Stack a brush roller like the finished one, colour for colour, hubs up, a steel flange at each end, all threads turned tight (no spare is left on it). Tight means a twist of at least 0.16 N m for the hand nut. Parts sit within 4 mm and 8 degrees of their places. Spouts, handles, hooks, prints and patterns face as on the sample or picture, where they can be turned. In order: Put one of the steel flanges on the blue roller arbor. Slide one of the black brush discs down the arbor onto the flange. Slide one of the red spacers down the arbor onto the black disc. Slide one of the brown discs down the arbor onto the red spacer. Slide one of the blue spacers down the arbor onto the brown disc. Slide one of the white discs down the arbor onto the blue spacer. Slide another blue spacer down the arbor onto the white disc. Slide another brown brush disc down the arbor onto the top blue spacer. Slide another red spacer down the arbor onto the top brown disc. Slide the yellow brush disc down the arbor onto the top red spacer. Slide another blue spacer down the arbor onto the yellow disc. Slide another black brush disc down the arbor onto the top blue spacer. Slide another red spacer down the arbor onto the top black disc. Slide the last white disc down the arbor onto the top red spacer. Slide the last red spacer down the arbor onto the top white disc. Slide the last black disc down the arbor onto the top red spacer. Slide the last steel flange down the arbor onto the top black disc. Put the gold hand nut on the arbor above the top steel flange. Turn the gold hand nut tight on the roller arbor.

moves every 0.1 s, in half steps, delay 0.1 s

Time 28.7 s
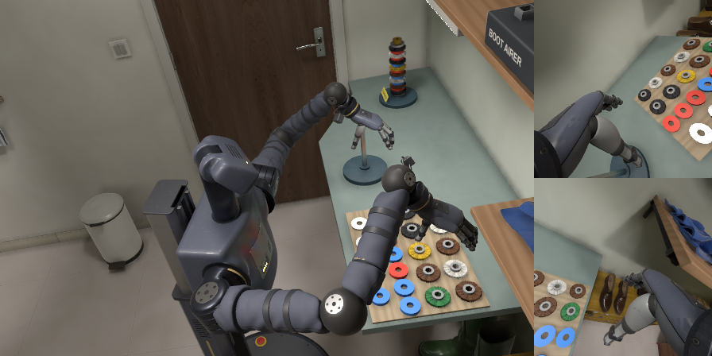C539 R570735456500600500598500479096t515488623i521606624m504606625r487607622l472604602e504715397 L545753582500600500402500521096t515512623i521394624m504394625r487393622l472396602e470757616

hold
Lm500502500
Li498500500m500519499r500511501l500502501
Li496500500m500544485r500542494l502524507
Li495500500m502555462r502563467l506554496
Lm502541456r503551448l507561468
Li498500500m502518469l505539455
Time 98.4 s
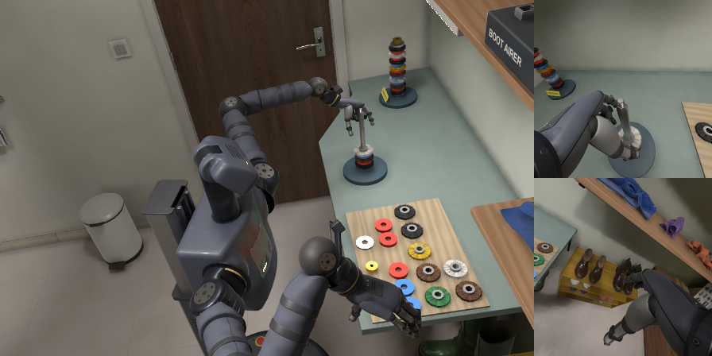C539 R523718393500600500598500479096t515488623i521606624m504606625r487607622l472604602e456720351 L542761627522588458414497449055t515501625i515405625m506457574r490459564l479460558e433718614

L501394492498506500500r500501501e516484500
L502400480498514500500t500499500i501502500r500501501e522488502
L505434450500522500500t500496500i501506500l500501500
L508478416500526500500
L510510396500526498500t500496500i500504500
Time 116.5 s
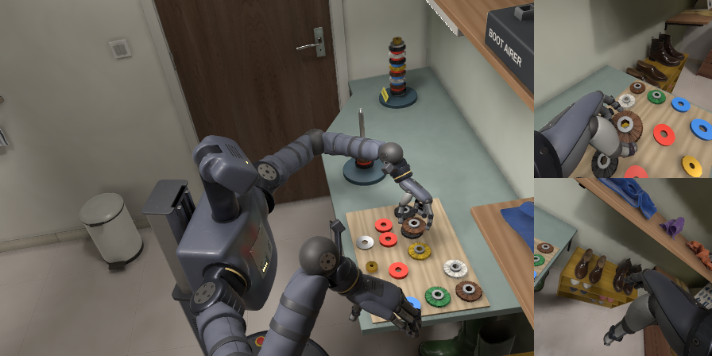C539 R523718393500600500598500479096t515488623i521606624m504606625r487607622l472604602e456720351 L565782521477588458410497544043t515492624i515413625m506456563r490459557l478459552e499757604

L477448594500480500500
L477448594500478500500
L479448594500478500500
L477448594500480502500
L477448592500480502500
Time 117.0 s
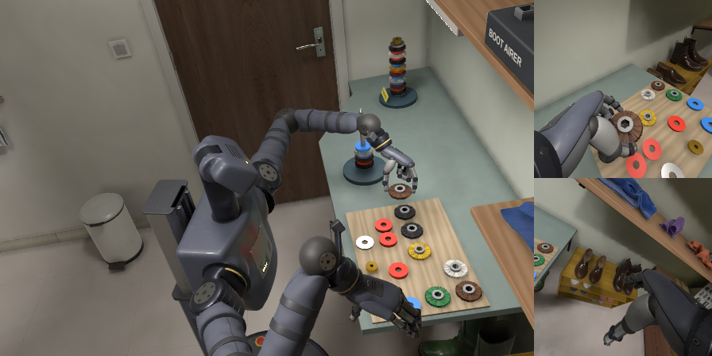C539 R523718393500600500598500479096t515488623i521606624m504606625r487607622l472604602e456720351 L559768546486588454403498525043t515492624i515413625m506455562r490458556l478458551e477739616

L477448592500478500500
L479448594500478500500
L479448596500480500500e434464500
L477450594500480500500
L477448594500478500500
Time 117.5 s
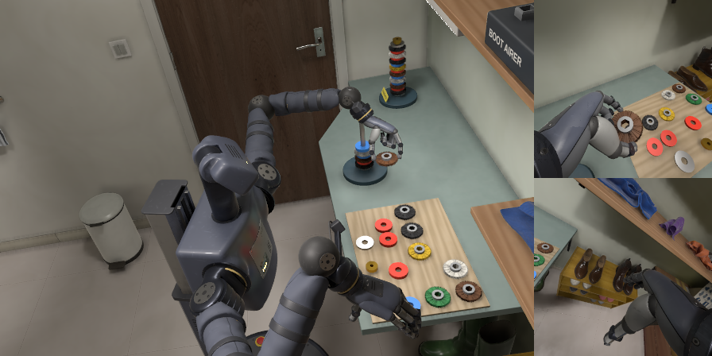C539 R523718393500600500598500479096t515488623i521606624m504606625r487607622l472604602e456720351 L554754572495587452400498505043t515492624i515413625m506455562r490458556l478458551e457724618

L477448594500478502500
L477448592500478502500
L477450592502478500500
L477456596502480500500
L477462598500480500500
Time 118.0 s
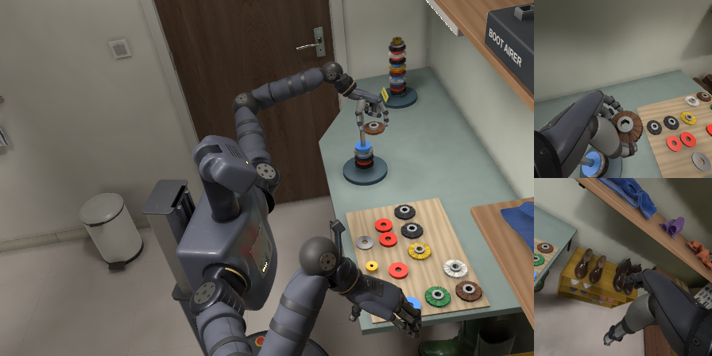C539 R523718393500600500598500479096t515488623i521606624m504606625r487607622l472604602e456719351 L549741594504587452401497486043t515492624i515413625m506455562r490458556l478458551e445718617

L476472600500478500500
L476484602500478500500
L477494590500480500500
L484500567502486500500
L490502539502492502500
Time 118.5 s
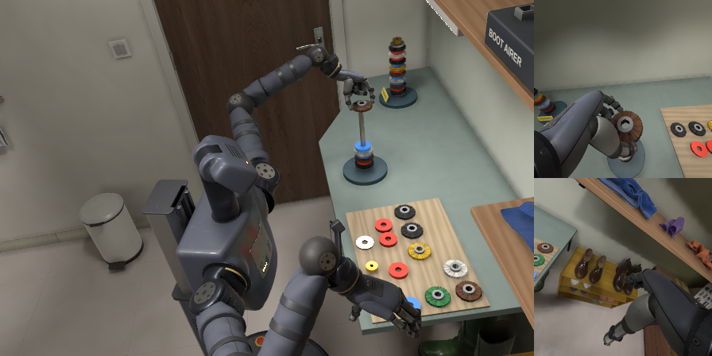C539 R523718393500600500598500479096t515488623i521606624m504606625r487607622l472604602e456719351 L542735623514587453406497466043t515492624i515413625m506455562r490458556l478458551e440717616

hold
L502500502500498500500
hold
hold
L500510498
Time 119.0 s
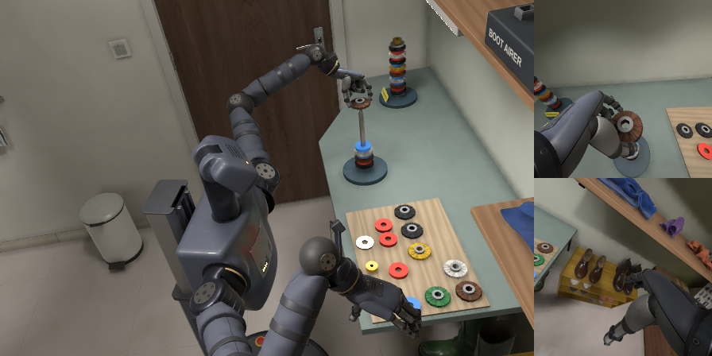C539 R523718393500600500598500479096t515488623i521606624m504606625r487607622l472604602e456719351 L542735626515587454407497464043t515492624i515413625m506455562r490458556l478458551e440717616

L500526498
L500534500
L500532500
L500532500
L500532500
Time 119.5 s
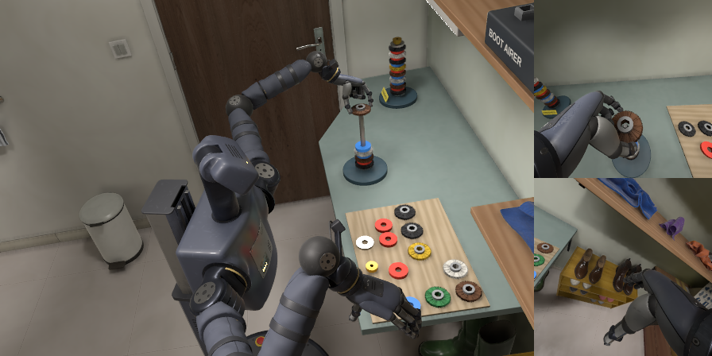C539 R523718393500600500598500479096t515488623i521606624m504606625r487607622l472604602e456719351 L542742626515587454407497464043t515492624i515413625m506455562r490458556l478458551e438719616

L500548500
L500570500
L500590500
L498600500
L498598500
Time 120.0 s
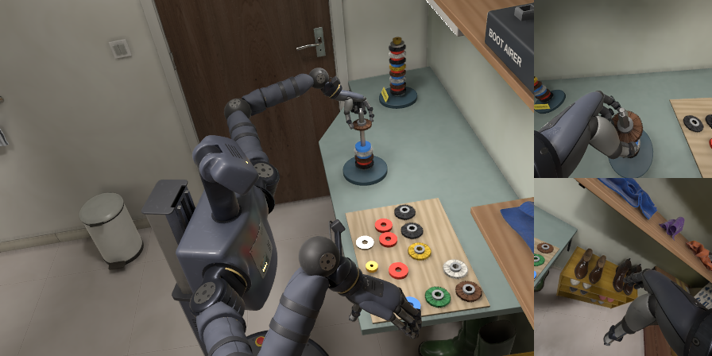C539 R523718393500600500598500479096t515488623i521606624m504606625r487607622l472604602e456719351 L542760626515587454407497464043t514492624i515413625m506455562r490458556l478458551e436722616

L500586500
L500566498
L500544500
L498522500
hold
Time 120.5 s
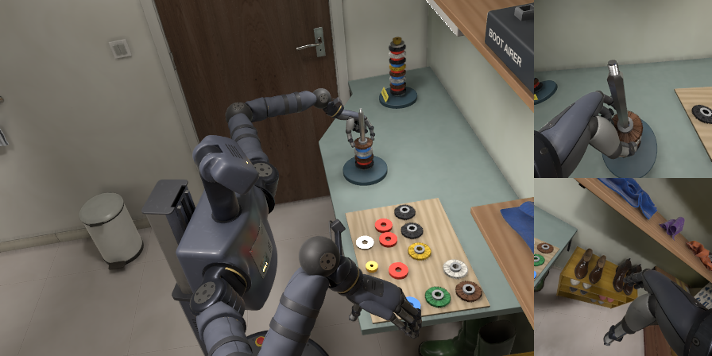C539 R523718393500600500598500479096t515488623i521606624m504606625r487607622l472604602e456719351 L542778626515587454407497464043t514492624i515413625m506455562r490458556l478458551e436727617

L500500500
hold
Lt500488500i502513500r500499499
L500498500t500494500i501506500r500499500
L500496500t500501500i499500500r500501500
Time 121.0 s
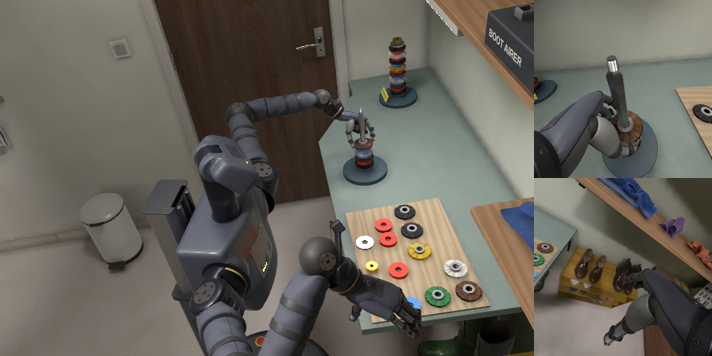C539 R523718393500600500598500479096t515488623i521606624m504606625r487607622l472604602e456719351 L542779626515587454407497464044t514493624i515413625m506455562r490458556l478458551e436727617

Lt500501500i499498500r500501500
Lt500503500i499497500
Lt500503500i500496500
Lt500507500i500494500m500501503r500501502l500502502
Lt501506500i501496500m500502507r500501506l500501502
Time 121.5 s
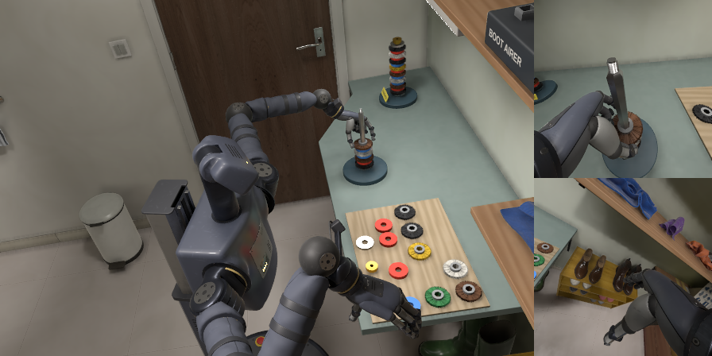C539 R523718393500600500598500479096t515488623i521606624m504606625r487607622l472604602e456719351 L542779626515587454407497464049t514496624i514408625m506455562r490458556l478458551e436727617

L502490500m500502507r500501505l501502505
L500468500m500501507l501501503
L500442500m500500505r500500502l501502504e498480496
L498416500r500500502l501502503
L500400500m500499502r500500502
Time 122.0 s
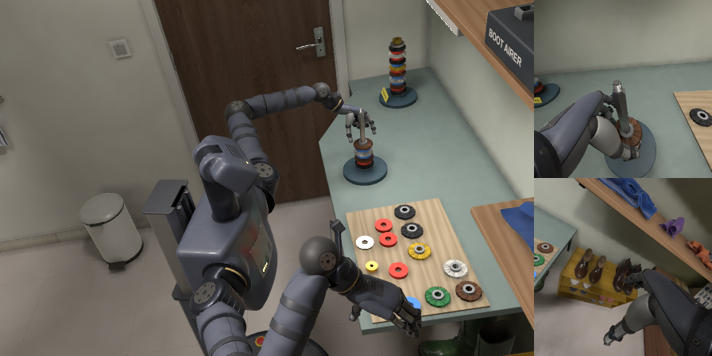C539 R523718393500600500598500479096t515488623i521606624m504606625r487607622l472604602e456720351 L542770626515587454407497464055t515501624i515405625m506457573r490460562l479461556e436725616

L500394502r500500502l500500502
L500394500500502500500m500500501r500500502
L500394498r500500502
L502406484500504500500t500495500i500505500
L503432452500508500500
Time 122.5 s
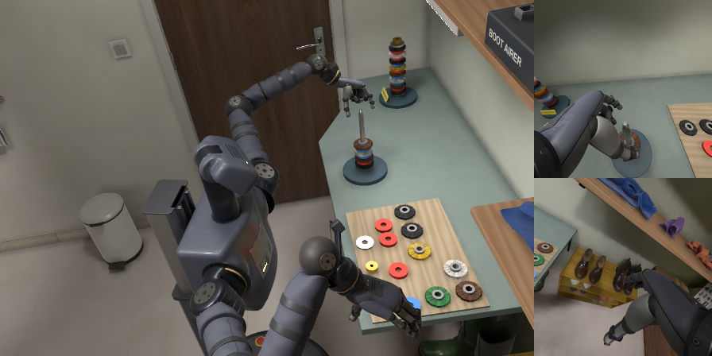C539 R523718393500600500598500479096t515488623i521606624m504606625r487607622l472604602e456720351 L542742626515588454407497464055t515501624i515406625m506456574r490460565l479461559e438719616

L505468422500512500500t500495500i500505500
L507506408500514500500e488490495
L507536406498512500500t500493500i500507500m500500498r500500499l500499499
L506556412498510500500t500499500i500501500m499500500r500500501l500500501
L506568420498510500500i500499500l500500501
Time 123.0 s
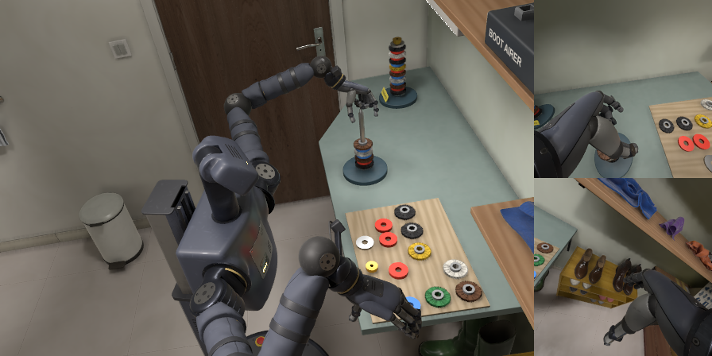C539 R523718393500600500598500479096t515488623i521606624m504606625r487607622l472604602e456720351 L543740604510588453403497474042t515493624i515414625m506456573r490460565l479461559e438716615

L505574426500510500500t500502500m500500501r500500501
L505576428500510500500
L505578426500510500500
L505578428500510500500
L505578428500510500500
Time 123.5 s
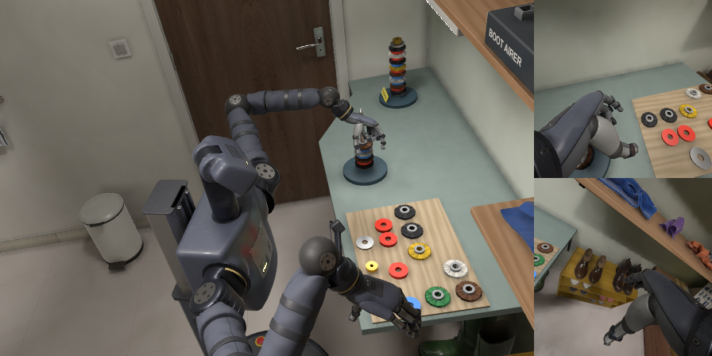C539 R523718393500600500598500479096t515488623i521606624m504606625r487607622l472604602e456720351 L544761584505588452401497483045t515495624i515412625m506457574r490460566l478461560e438718615

L505578428498510500500
L505578428498510498500
L507578428500510498500
L505578428500510500500
L505576428500510500500
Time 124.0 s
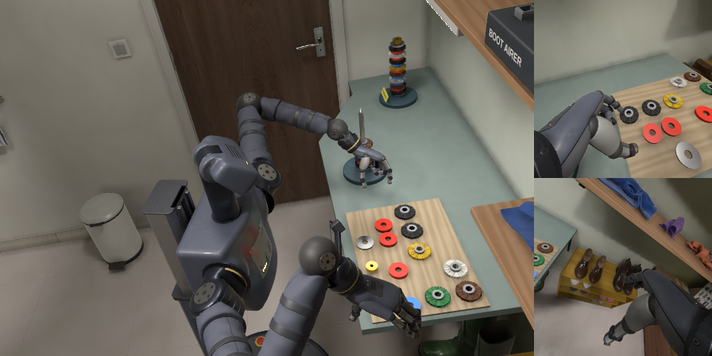C539 R523718393500600500598500479096t515488623i521606624m504606625r487607622l472604602e456720351 L546782565501587451400497493045t515495624i515412625m506457574r490460566l478461560e448719617

L505576430500508500500
L504568436500508500500
L503552450500508500500
L503534468
L501516486
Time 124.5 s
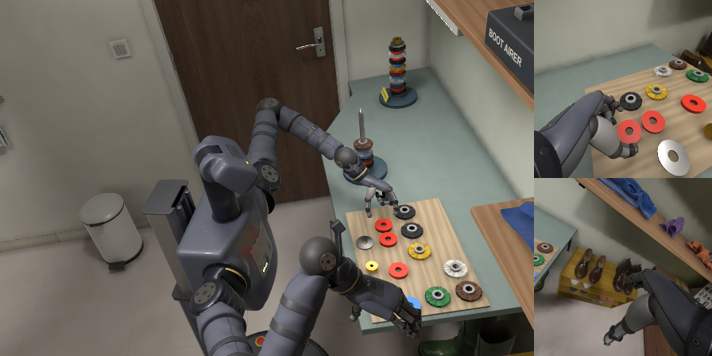C539 R523718393500600500598500479096t515488623i521606624m504606625r487607622l472604602e456720351 L547799548497587451400497501045t515495624i515412625m506457574r490460566l478461560e463728618

hold
hold
hold
hold
L500520502
L500538502
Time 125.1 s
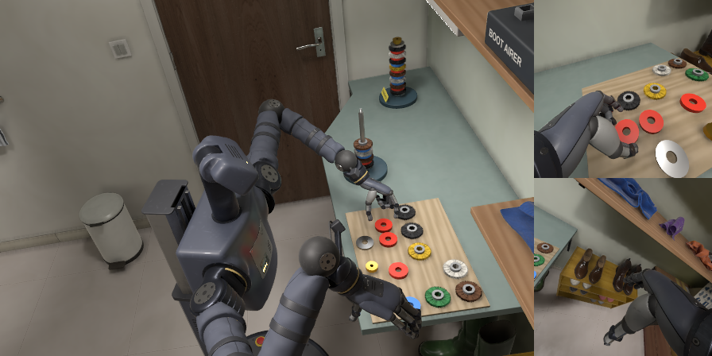C539 R523718393500600500598500479096t515488623i521606624m504606625r487607622l472604602e456720351 L547801547497587451400497501045t515495624i515412625m506457574r490460566l478461560e465729618

L500542500
L502532500t500496500i500504500
L500520500i500505500
Lt500496500i500505500
Lt500496500i500505500
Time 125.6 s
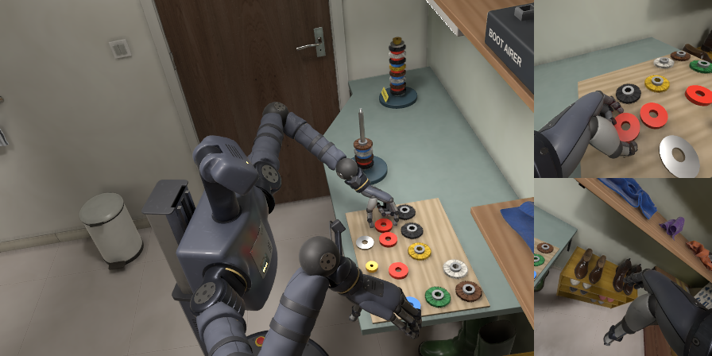C539 R523718393500600500598500479096t515488623i521606624m504606625r487607622l472604602e456720351 L547809548497587451400497501040t515491624i515416625m506457574r490460566l478461560e468733618

L500500500t500496500i500505500
Lt500496500i500505500
Lt500499500i500502500
Lt500495500i500506500m500500499r500500498l501500499
Lt500490499i501510499m500500497r500500497l501500497
Lt500488499i501512499r500500497
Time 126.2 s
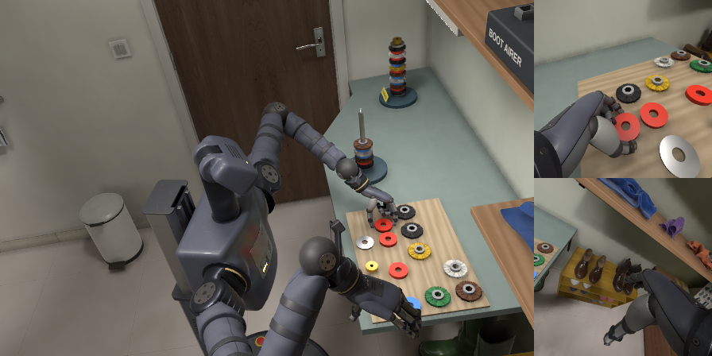C539 R523718393500600500598500479096t515488623i521606624m504606625r487607622l472604602e456720351 L547809548497587451400497501036t515489625i515420626m506457574r490460566l479461560e468733618

Lt500486498i501513498m500500497r500500497l501500497
Lm500500497r500500497l501500497
Lm500500497r500500497
L500498500t501486499m500500497r500500497l500500498
L500482500m500500497r500500497l500500498
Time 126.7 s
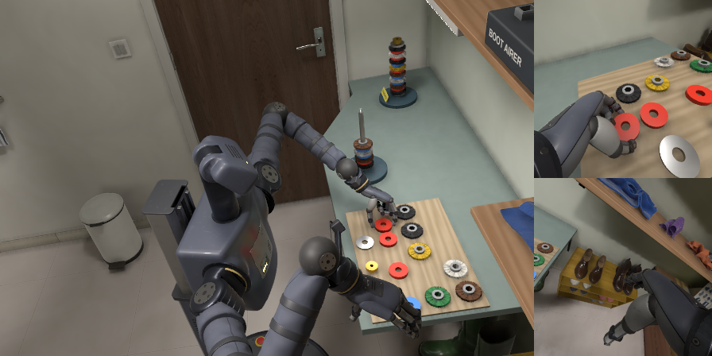C539 R523718393500600500598500479096t515488623i521606624m504606625r487607622l472604602e456720351 L547809548497587451400497501034t515488624i515421625m506456569r491460561l480461555e468733618

L500462502
L499434510m500500497r500499498l500499498
L498416522500498500500
L496410544500494500500
L494416564500490500500m500499498r499499499l500499499e436454494
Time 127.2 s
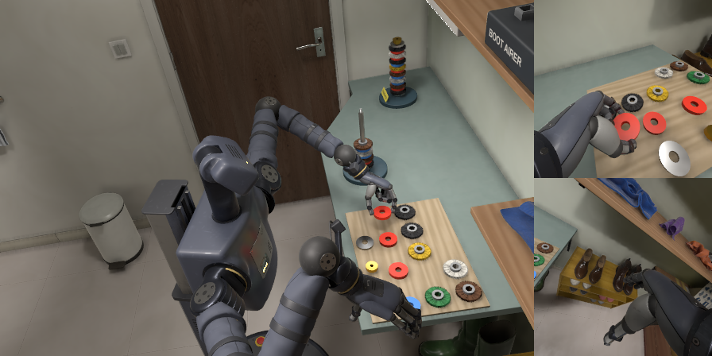C539 R523718393500600500598500479096t515488623i521606624m504606625r487607622l472604602e456720351 L547794551498587451400497499034t515488624i515421625m506456565r491459558l479460552e462726618

L495420574500490500500e432466494
L495422576500490500500
L495420576500490500500r500499499l500499499
L495420574500490500500
L495422574500490500500
